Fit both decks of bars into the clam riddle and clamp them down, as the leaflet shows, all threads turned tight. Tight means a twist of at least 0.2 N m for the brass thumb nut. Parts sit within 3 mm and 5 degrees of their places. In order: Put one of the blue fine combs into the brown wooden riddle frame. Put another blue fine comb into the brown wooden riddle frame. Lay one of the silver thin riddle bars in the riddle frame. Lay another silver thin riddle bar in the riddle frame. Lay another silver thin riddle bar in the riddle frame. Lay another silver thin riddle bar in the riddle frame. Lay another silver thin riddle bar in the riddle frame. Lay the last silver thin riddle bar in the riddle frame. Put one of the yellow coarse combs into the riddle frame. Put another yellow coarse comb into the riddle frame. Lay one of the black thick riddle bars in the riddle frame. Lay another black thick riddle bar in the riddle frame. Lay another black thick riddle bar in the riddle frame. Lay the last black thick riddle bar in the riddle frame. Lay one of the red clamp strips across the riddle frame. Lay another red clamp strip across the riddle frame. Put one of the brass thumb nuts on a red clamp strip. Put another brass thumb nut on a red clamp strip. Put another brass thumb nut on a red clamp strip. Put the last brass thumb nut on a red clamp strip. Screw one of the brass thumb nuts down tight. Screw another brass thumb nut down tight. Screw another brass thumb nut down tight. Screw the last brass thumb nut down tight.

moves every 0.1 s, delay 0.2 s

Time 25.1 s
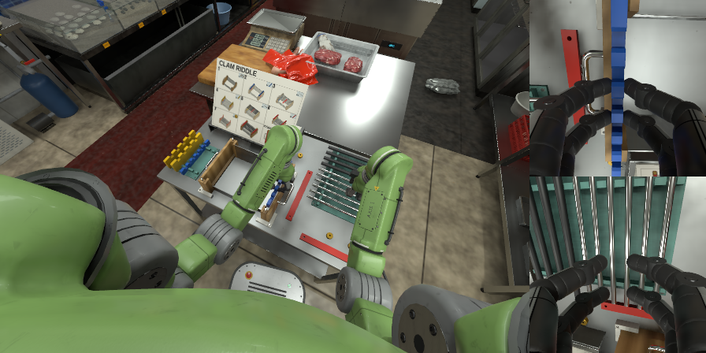C560 R582660332512596525458527414017t518483646i518517646m482517646r482483646e553629248 L511663337500600500411500545007t518511646i518488646m482489646r482511646e469627279 E513560

hold
L499500500
hold
hold
L499499499
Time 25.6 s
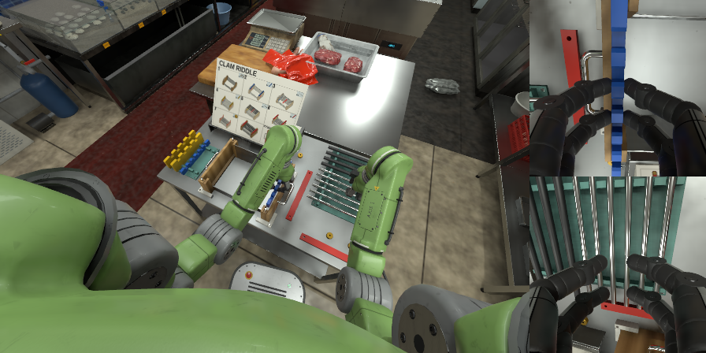C560 R582660332512596525458527414017t518483646i518517646m482517646r482483646e553629248 L511663337500600500411500545007t518511646i518488646m482489646r482511646e469628279 E513560

hold
L499500499
L499505499500501501500
L500509499501501502500
L500511499
L499510499e499504499
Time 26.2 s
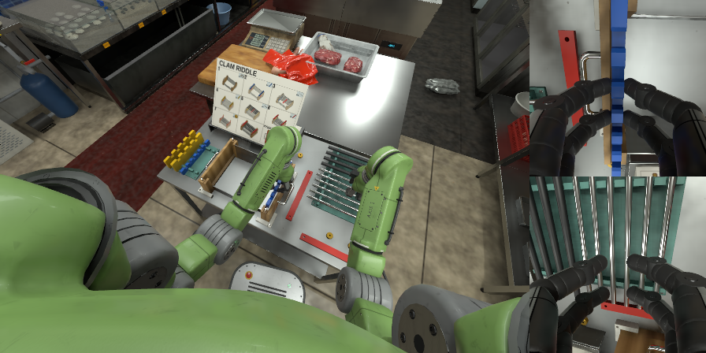C560 R582660332512596525458527414017t518483646i518517646m482517646r482483646e553629248 L511665337498600501411498546007t518511646i518488646m482489646r482511646e469629279 E513560

L500508499e499501499
L501507498e499501499
Le500501500
hold
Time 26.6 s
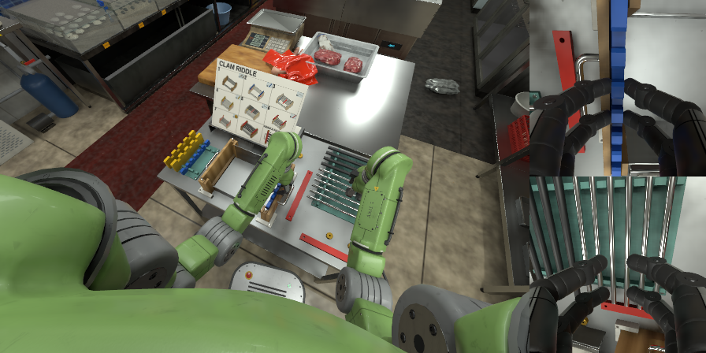C560 R582660332512596525458527414017t518483646i518517646m482517646r482483646e553629248 L511669337498600501411498546007t518511646i518488646m482489646r482511646e469630278 E513560

hold
Lt500501500i500493499m500493499r500499500
Lt500501500i500489502m500489502
Lt500499500i500485504m500485504
L500500499t500499500i500485503m500485503
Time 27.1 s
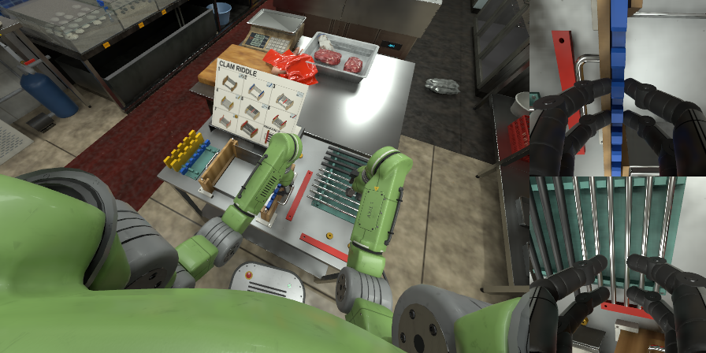C560 R582660332512596525458527414017t518483646i518517646m482517646r482483646e554629248 L512670337498600501411498546010t518511646i518485645m482486645r482511646e469631278 E513560

Li500485502m500485502r500499500
Li500484502m500484502
Li500484501m500484501
Li500484500m500484500
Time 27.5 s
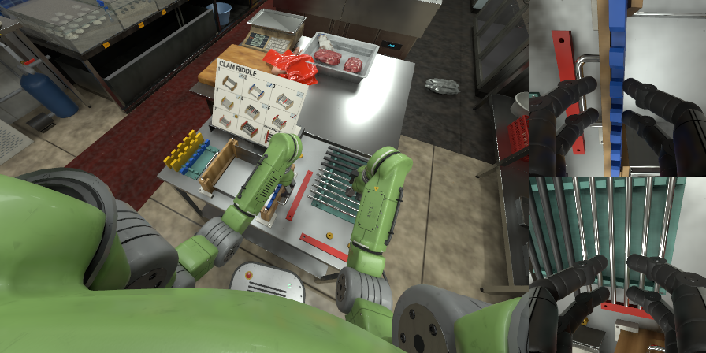C560 R582660332512596525458527414017t518483646i518517646m482517646r482483646e554629248 L512670337498600501411498546026t518512646i518469649m482470649r482512646e469631278 E513560

Li500484499m500484499
Li500484498m500484498
Li500484497m500484497
hold
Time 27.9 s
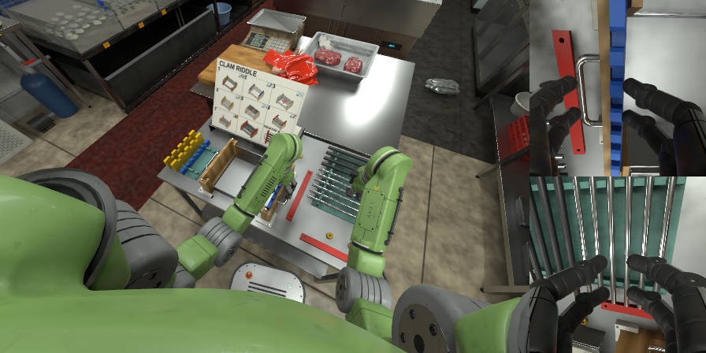C560 R582660332512596525458527414017t518483646i518517646m482517646r482483646e554629248 L512670337498600501411498546049t518512646i518447650m482447650r482512647e469631278 E513560

hold
L500503499
L500508499
L500511499
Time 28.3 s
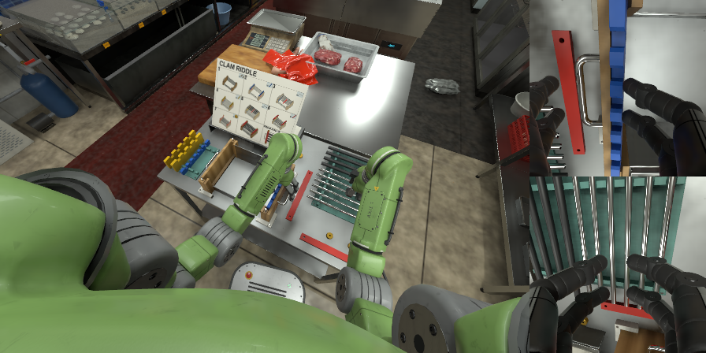C560 R582660332512596525458527414017t518483646i518517646m482517646r482483646e554629248 L512670337498600501411498546062t518512646i518434647m482435648r482512647e469631278 E513560

L500514499
L500520498
L500524498
L500526499
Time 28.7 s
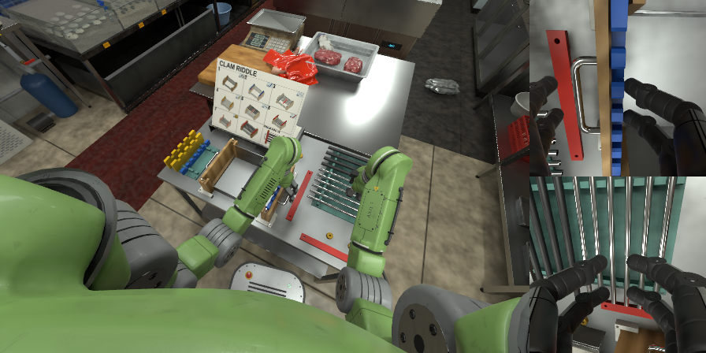C560 R582660332512596525458527414017t518483646i518517646m482517646r482483646e554629248 L512676337498600501411498546063t518512646i518434647m482434647r482513647e468634277 E513560

L500526499
L500524499
L500521498
L500512498
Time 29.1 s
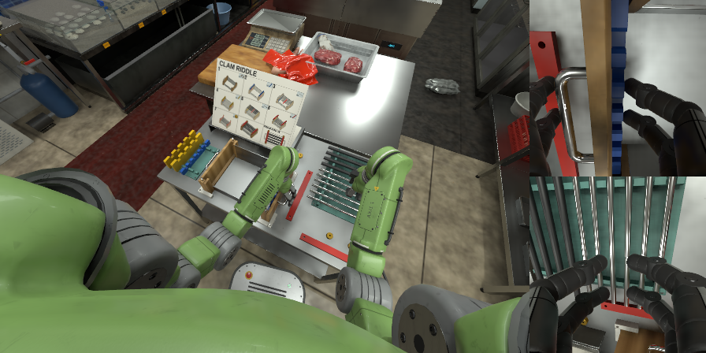C560 R582660332512596525458527414017t518483646i518517646m482517646r482483646e554629248 L512686337498600501411498546063t518512646i518434647m482434647r482513647e467637276 E513560

L500504499
L497495500
L495487501
L496475501i500485494m500485494
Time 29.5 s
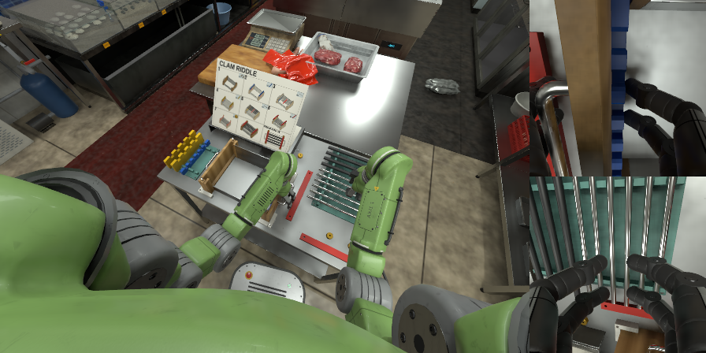C560 R582660332512596525458527414017t518483646i518517646m482517646r482483646e554629248 L511691337498600501411498546063t518512646i518434647m482434647r482513647e467638275 E513560

L498465501i500485494
L499462500i500485493m500486494
L499475499i500490496m500491497
L500491499i500494498m500494498
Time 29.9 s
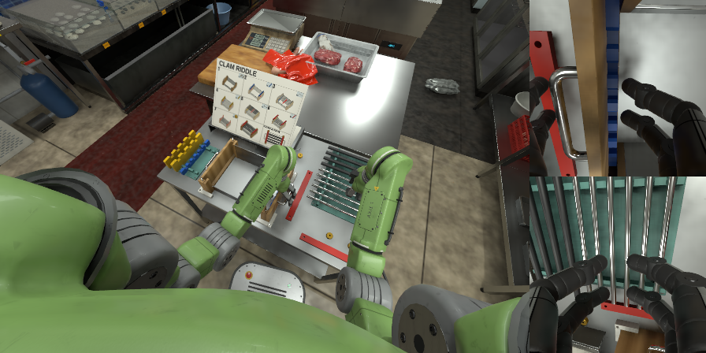C560 R582660332512596525458527414017t518483646i518517646m482517646r482483646e553629248 L510680338499600501411498546074t518511646i518421642m482422643r482511646e467635277 E513560

Li500496499m500495498
Li500496498m500494497
Li500496498
L499493499i500496498m500495498
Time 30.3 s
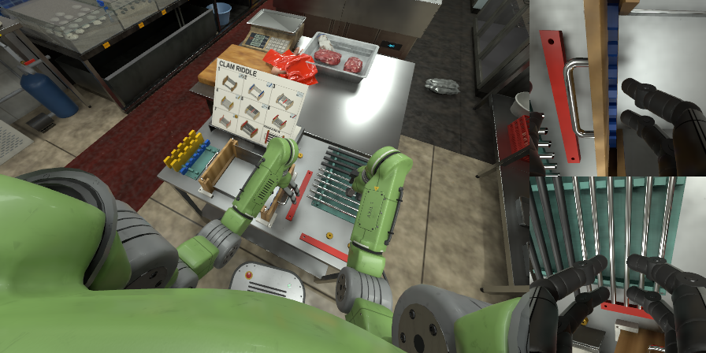C560 R582660332512596525458527414017t518483646i518517646m482517646r482483646e553629248 L510675338498600501411498546082t518511646i518413639m482414640r482511646e468634277 E513560

L499484499i500496498m500496498
L500480499i500497498
L500481499m500499499
Re500501501 L499487499e501488502
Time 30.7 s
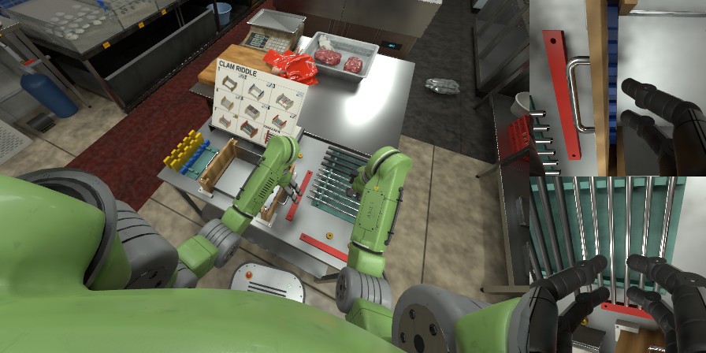C560 R582660332512596525458527414017t518483646i518517646m482517646r482483646e553629248 L510672338498600501411498546087t518511646i518407637m482407637r482511646e468632278 E513560

hold
hold
L500500500
Lt500506501i500512508m500513507r500506500
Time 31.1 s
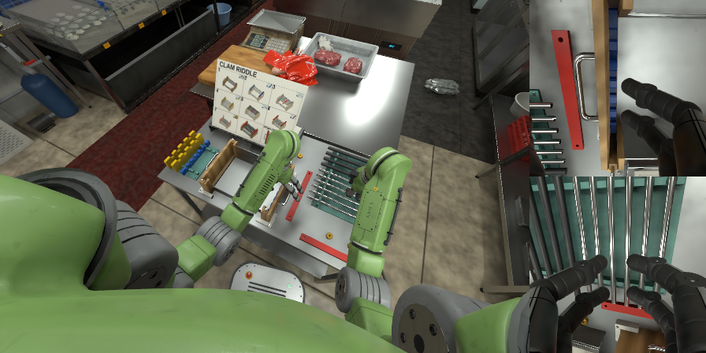C560 R582661332512596525458528414017t518483646i518517646m482517646r482483646e553630249 L510668338498600501411498546089t518511646i518406635m482406636r482511646e468629278 E513560

L491496503500500501500i500527511m500527511
L480493509501500502500i500530509m500529509
L467493516502500503500t500502500i500521504m500521504
L456496521502500504500i500514501m500515501
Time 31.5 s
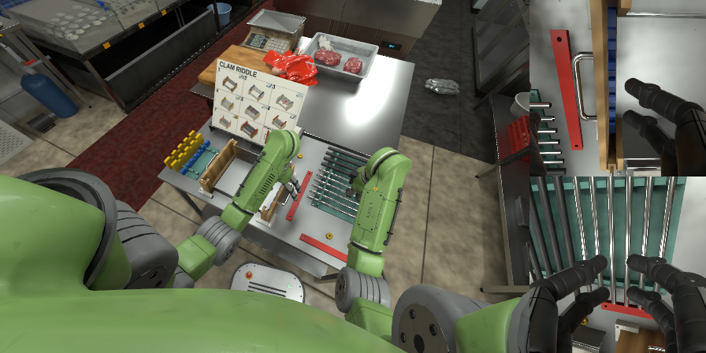C560 R582661332512596525458527414017t518483646i518517646m482517646r482483646e553630248 L509667339498600501411497546081t518515647i518418642m482419642r482515646e468629278 E513560

L451498523502500504500i500514500m500513500
L451498524502500505500i500513500m500513500
L451498524503500505500i500513500m500513500
L450498524503500505500i500513500m500513500
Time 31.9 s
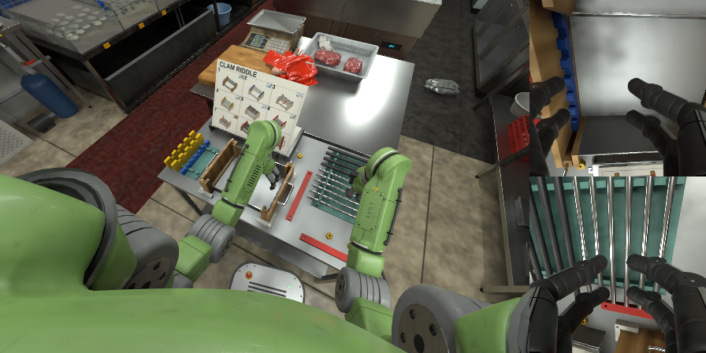C560 R582661332512596525458527414017t518483646i518517646m482517646r482483646e554630248 L489665349492600504411491546055t518517647i518446646m482446646r482517646e463627280 E513560

L450498524503500505500i500513500m500512500
L451498525503500505500i500512500m500512500
L451498524503500506500i500512500m500512500
L451498524503499506500i500512500m500512500
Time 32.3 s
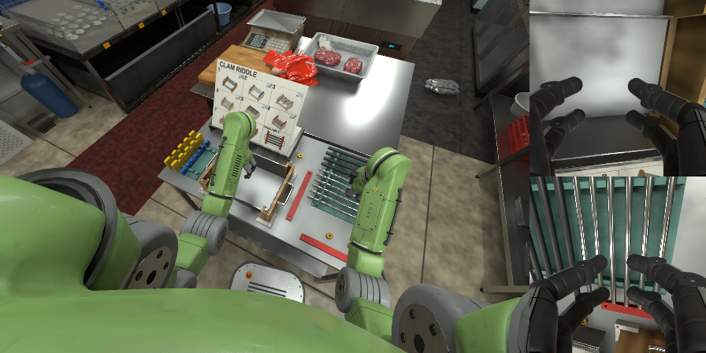C560 R582661332512596525458527414017t518483646i518517646m482517646r482483646e554630248 L470665358487599507412485545041t518517647i518460646m482460646r482517646e460627283 E513560

L451501524503499505500i500512500m500512500
L451505525503500505500i500512500m500512500
L453511524503500505500t500496499i500504499m500504499r500495499
L454517523503500505500t500500501i500499500m500499500r500500501
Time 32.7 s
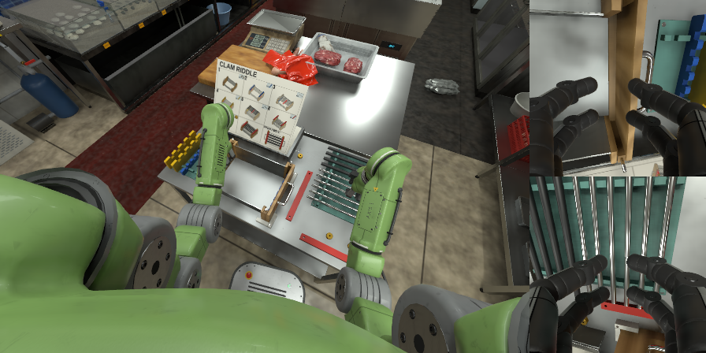C560 R582661332512596525458527414017t518483646i518517646m482517646r482483646e554630248 L449665369480597510413478544027t518517647i518474646m482474646r482517646e456626290 E513560

L457522521503500505500t500501500i500503500m500503500r500501500
L459526520504500504500t500495498i500510498m500510498r500493497
L466525517504500504500t500501500i500504501m500504501r500501500
L475521513i500501501m500501501
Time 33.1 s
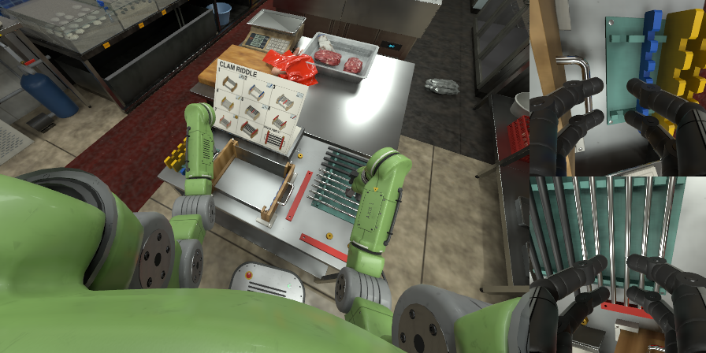C560 R582661332512596525458527414017t518483646i518517646m482517646r482483646e554630248 L429672379473596512415471544022t518516647i518479646m482479646r482516647e451627296 E513560

L486513507i500498501
L495504502t500501500
hold
L501498499501500501500
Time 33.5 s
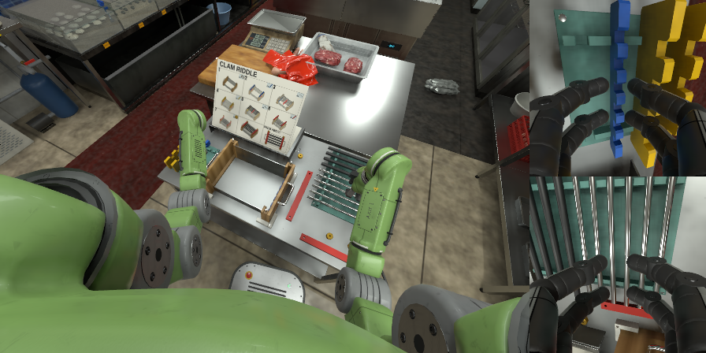C560 R582661332512596525458527414017t518483646i518517646m482517646r482483646e554630248 L417681385470594514416467543017t518517647i518483647m482483647r482516646e447628300 E513560

hold
hold
L498506501
L495514502
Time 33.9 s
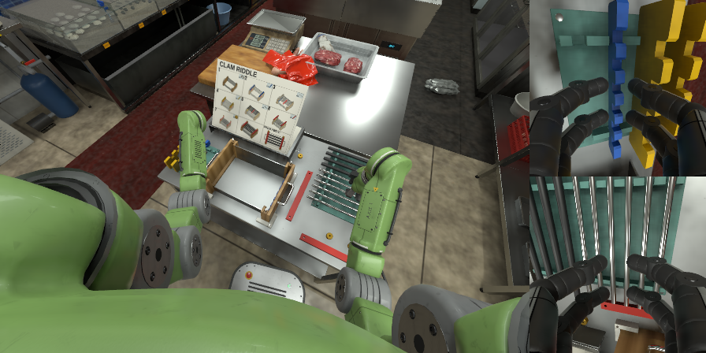C560 R582661332512596525458527414017t518483646i518517646m482517646r482483646e554630248 L417681385469594515416466542018t518517646i518483647m482483647r482517647e447628300 E513560

L494517502
L495517501
L496511501501501500500
hold
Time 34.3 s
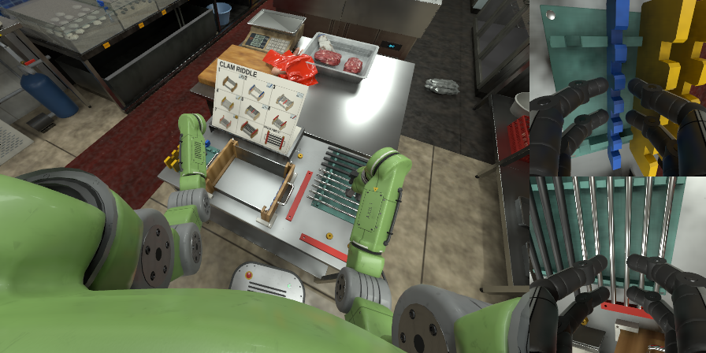C560 R582661332512596525458527414017t518483646i518517646m482517646r482483646e554630248 L415687387469594515416466543018t518517646i518483647m482483647r482517647e446628301 E513560

L500500499
hold
hold
hold
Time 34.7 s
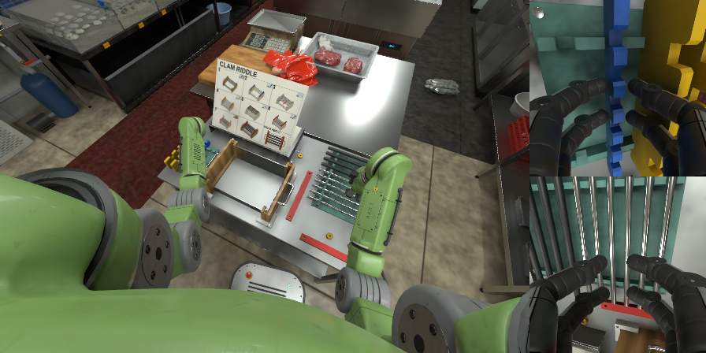C560 R582661332512596525458527414017t518483646i518517646m482517646r482483646e554630248 L414690387470594516416466543018t518517646i518483647m482483647r482517647e446629301 E513560

Lt500496500i500504500m500504500r500496500
Lt500495500i500505500m500506500r500495500
Lt500495500i500505500r500495500
Lt500497499i500506498m500506498r500495498
Lt500491495i500515493m500516492r500485493
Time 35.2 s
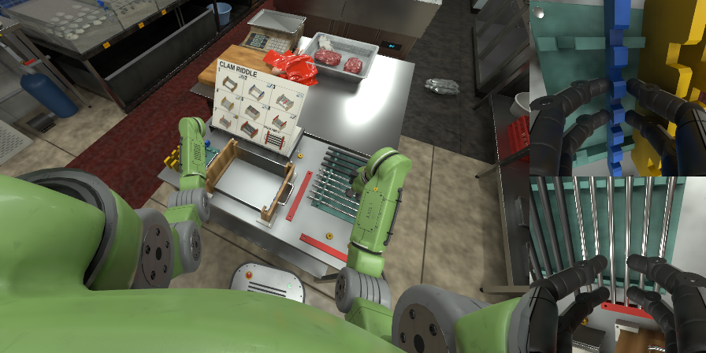C560 R582661332512596525458527414017t518483646i518517646m482517646r482483646e554630248 L414690387470594516416466543012t518513647i518485647m482486647r482513647e446629301 E513560

Lt500486493i500522489m500522488r500479489
Lt500488494i500520490m500521489r500481490
Lt500487493i500522488m500523488r500479489
Lt500485493i500525487m500525487r500477488
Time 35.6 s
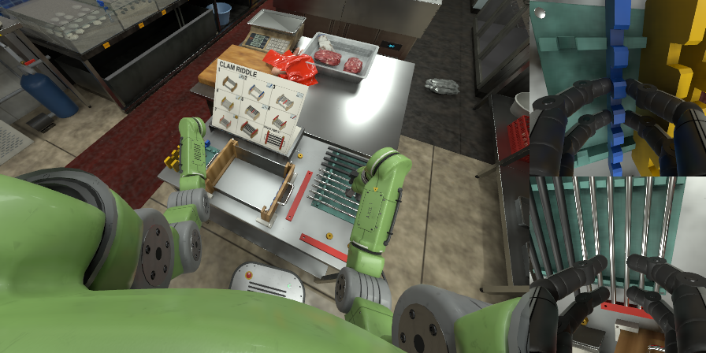C560 R582661332512596525458527414017t518483646i518517646m482517646r482483646e554630248 L414690387470594516416466543008t518511645i518487646m482488646r482511646e446629301 E513560

Lt500484492i500526486m500527485r500475487
Li500527485r500475486
L499494499
L500485499
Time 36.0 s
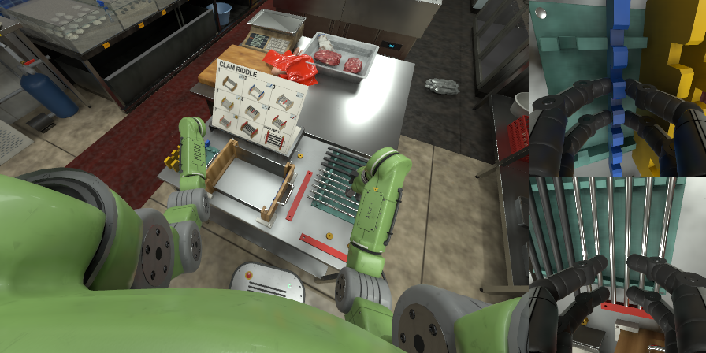C560 R582661332512596525458527414017t518483646i518517646m482517646r482483646e554630248 L414690387470594516416466543007t518511645i518488646m482488646r482511645e446629301 E513560

L505476497500499499500
L517471491498499497500
L528470485497500495500t500484492i500528485m500529484r500475487
L534470482496500493500i500528484
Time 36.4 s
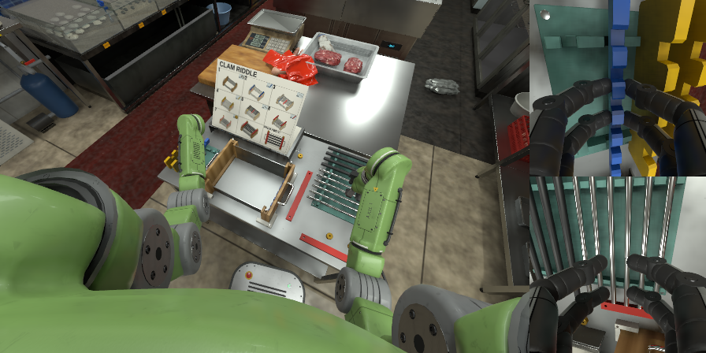C560 R582661332512596525458527414017t518483646i518517646m482517646r482483646e554630248 L415685386470594516416466542007t518510645i518488646m482488646r482510645e446628300 E513560

L535470482496500493500
L535471482496500493500
L535472482495500492500
L536475482495500492500
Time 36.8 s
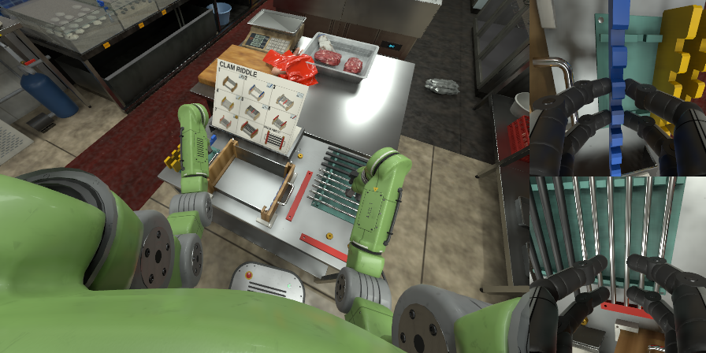C560 R582661332512596525458527414017t518483646i518517646m482517646r482483646e554630248 L428672380478597512414475544006t518510645i518488646m482488646r482510645e449627297 E513560

L533483483496500493500
L525498487497500495500
L516508491497500496500
L508507495
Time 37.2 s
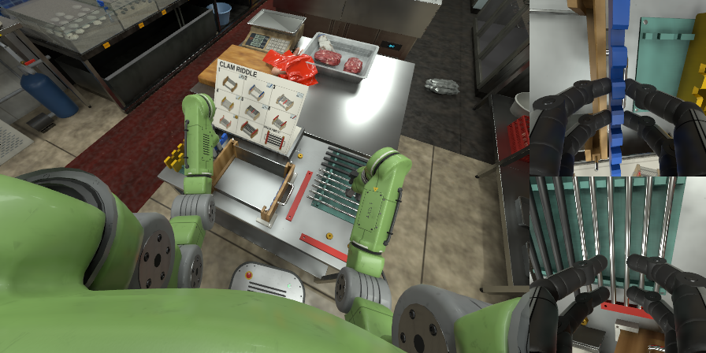C560 R582661332512596525458527414017t518483646i518517646m482517646r482483646e554630248 L443662372489599507412487545006t518510645i518488646m482488646r482510645e452624295 E513560

hold
hold
hold
hold
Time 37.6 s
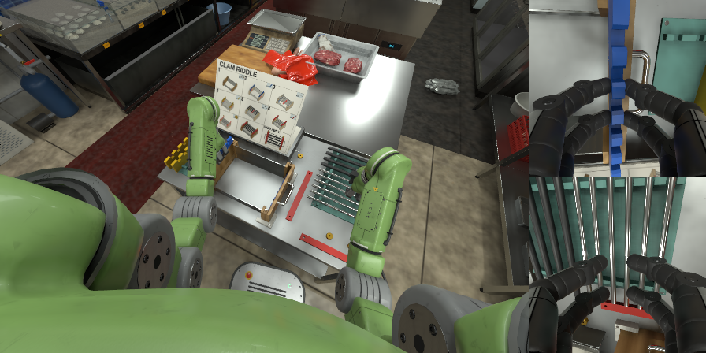C560 R582661332512596525458527414017t518483646i518517646m482517646r482483646e554630248 L448665370492600504411491545006t518510645i518488646m482488646r482510645e453624294 E513560

hold
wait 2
L501504498502500504500
L501509498503500507500
L501511498502500505500
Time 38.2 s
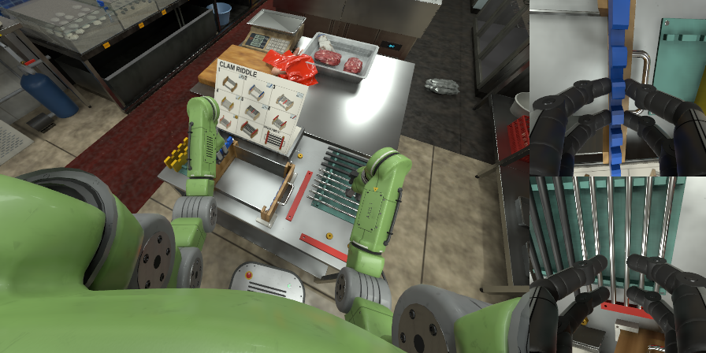C560 R582661332512596525458527414017t518483646i518517646m482517646r482483646e554630248 L448665370490599505411489545006t518510645i518488646m482488646r482510645e454625293 E513560

L500510499
L500509500
L498506500501500500500
hold
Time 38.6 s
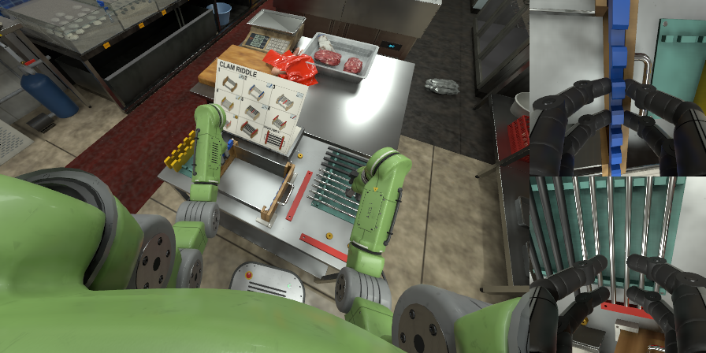C560 R582661332512596525458527414017t518483646i518517646m482517646r482483646e554630248 L447670370485599506412484545006t518510645i518488646m482488646r482510645e454627292 E513560

L500500499
hold
hold
Lt500502499i500506498m500506498r500495497
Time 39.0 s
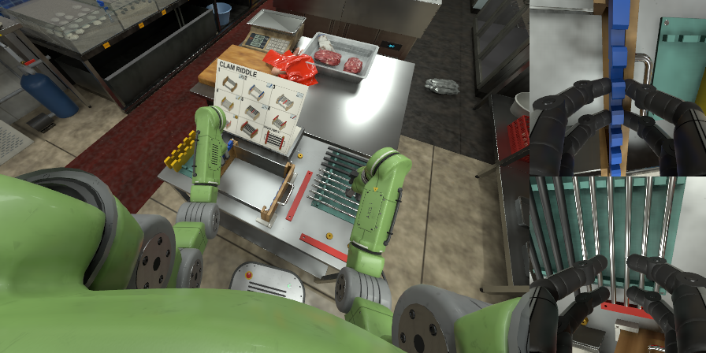C560 R582661332512596525458527414017t518483646i518517646m482517646r482483646e554630248 L447671370485599507412484545006t518510645i518488646m482488646r482510645e454628291 E513560

Lt500516501i500501500m500501500r500507499
Lt500524505m500501500r500515504
L499499499t500524504i500501500r500515504
Lt500524501r500515503
Lt500525499r500515502
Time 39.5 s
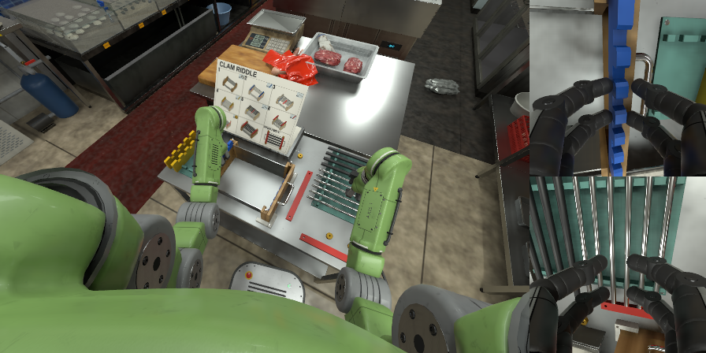C560 R582661332512596525458527414017t518483646i518517646m482517646r482483646e554630248 L447671370485599507412484545026t518530648i518488646m482487646r482521647e454628291 E513560

Lt500524496r500516501
Lt500520496r500516500
Lt500514497r500516499
Lt500508499r500516499
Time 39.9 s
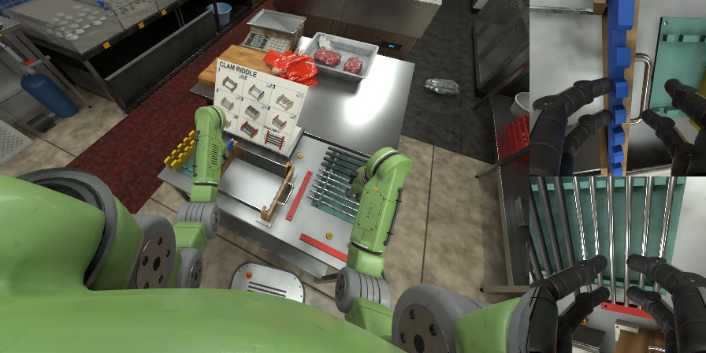C560 R582661332512596525458527414017t518483646i518517646m482517646r482483646e554630248 L447671370485599507412484545057t518561646i518487646m482487646r482539650e454628291 E513560

Lt500507499r500516498
hold
L499500499
L499503499
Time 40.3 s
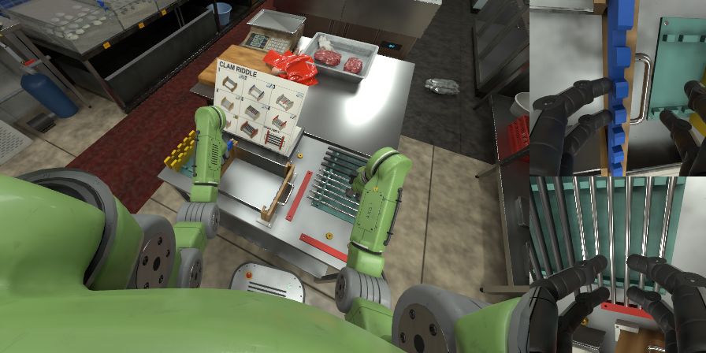C560 R582661332512596525458527414017t518483646i518517646m482517646r482483646e554630248 L447671370485599507412484545069t518572644i518487646m482487646r482557648e454628291 E513560

L499507499
L499510499
L499513500
L499518500
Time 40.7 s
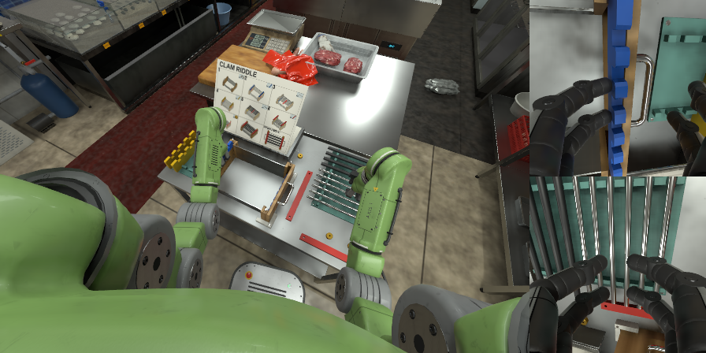C560 R582661332512596525458527414017t518483646i518517646m482517646r482483646e553630248 L447673370485599507412484544072t518575644i518487646m482487647r482562647e454629291 E513560

L499523499
L499525499
L499525500
L499524500
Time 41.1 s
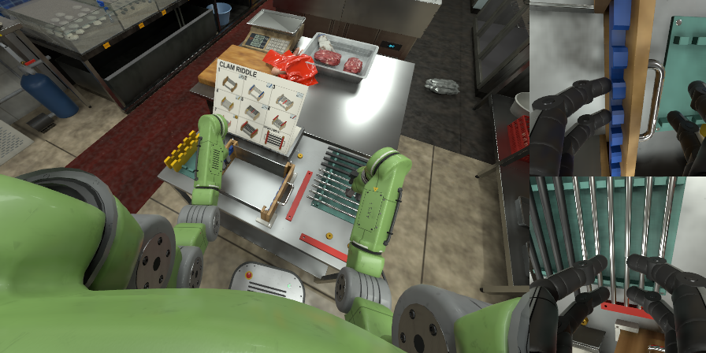C560 R582661332512596525458527414017t518483646i518517646m482517646r482483646e554630248 L447682370485599507412484545072t518575644i518486646m482486647r482562647e454632290 E513560

L500520499
L499512499
L500503499t500507498r500515495
L502495498r500515494
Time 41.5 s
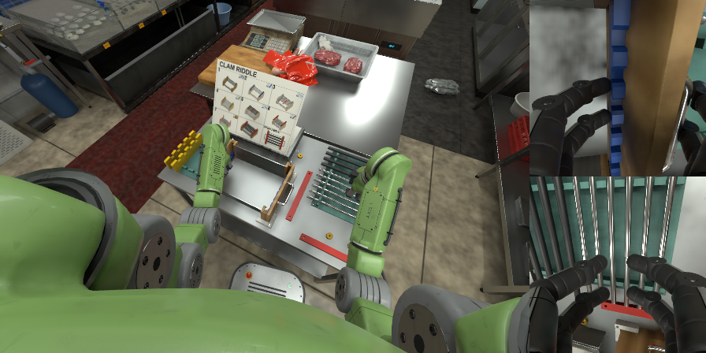C560 R582661332512596525458527414017t518483646i518517646m482517646r482483646e553630248 L447691370485599507412484545072t518575644i518486647m482486647r482563647e454634289 E513560

L504488497t500507498r500515494
L504476497t500506498r500513495
L502466498t500506497r500506498
L500462499t500507497r500504500
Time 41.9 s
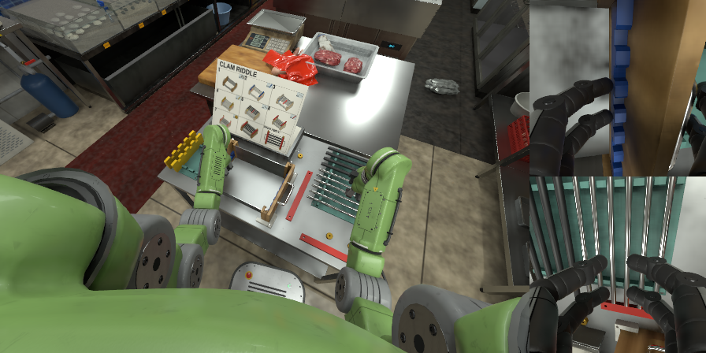C560 R582661332512596525458527414017t518483646i518517646m482517646r482483646e554630248 L448689370485599507412483545078t518582642i518488646m482488646r482577642e455634288 E513560

L500474499t500507497r500503500
Lt500506496r500503499
Lt500507495r500505498
L500499499500500500500r500505498
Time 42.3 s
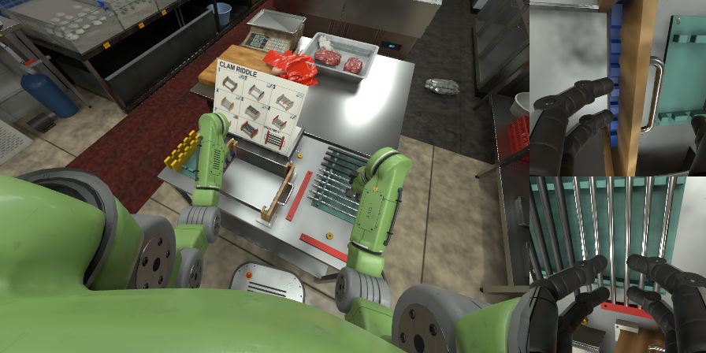C560 R582661332512596525458527414017t518483646i518517646m482517646r482483646e554630248 L449676369485599508412483545088t518592638i518488646m482488646r482587640e455631289 E513560

L500493499r500505498
L499485500r500504498
L499481500499500500500
L500482499
